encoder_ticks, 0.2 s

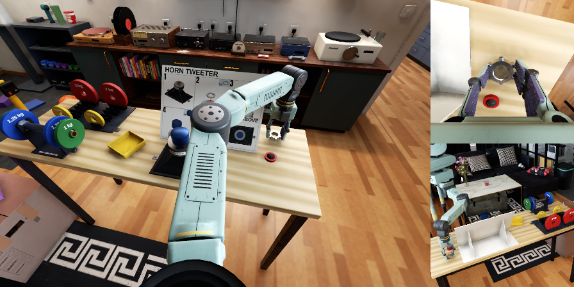R joints 13 96 92 57 85 91 -50, 722 -444 836, 0 0 -100, -35 -94 0, 50. Torso joints 617. Base. Camera 235 -25 1350, 69 -21 -70, -30 -96 0
2198,3135,3091,2700,3011,3089,1478,50,617,0,0,2048

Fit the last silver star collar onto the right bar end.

2205,3176,3070,2700,3016,3087,1543,43,617,0,0,2048
